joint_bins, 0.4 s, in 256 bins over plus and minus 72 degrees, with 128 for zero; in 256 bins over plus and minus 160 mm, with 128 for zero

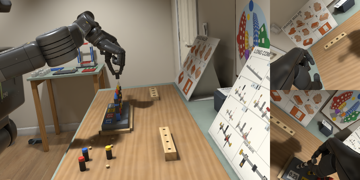R joints 109 2 -81 88 65 -96 83, 495 99 183, 0 0 -100, 100 0 0, 5, tips 15 31 124, 17 56 126, 7 45 64, -10 42 58, -22 41 53. L joints 98 82 -61 109 84 -86 26, 444 418 214, 0 0 -100, -100 0 0, 15, tips 17 -26 107, 17 -68 108, 6 -43 74, -9 -40 66, -21 -39 59. Torso joints 232. Base. Camera 581 -996 371, -2 97 -24, 100 0 -10

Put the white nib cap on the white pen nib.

128 129 128 128 128 128 128 0 128 128 128 128 128 128 128 128 128 128 128 128 128 128 128 128 128 128 128 128 128 128 39 128 128 128 128 128 128 128 128 128 128 128 128 128 128 128 128 128 128 128
